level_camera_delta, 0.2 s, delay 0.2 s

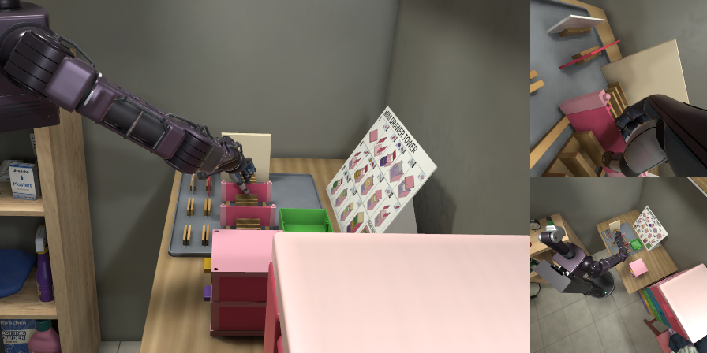R -19 693 1429, 43 89 11, -6 -10 99, 18, tips 13 24 104, 20 54 105, 5 55 105, -8 34 55, -18 33 51. Base. Camera 1525, 2 42 91, 100 -5 0

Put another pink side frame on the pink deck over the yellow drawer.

R500500500500500500488t500506500i500492500m500492500l500500500 B500500500
